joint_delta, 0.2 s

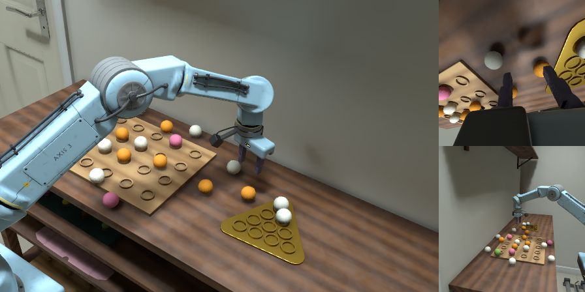R joints 19 51 -10 61 -14 81 -36, 659 -263 78, 1 0 -100, -27 -96 0, 48. Torso joints 437. Base. Camera -147 -617 758, 71 38 -59, 52 -85 8

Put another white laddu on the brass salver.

R462511487490511502579500 B500500500
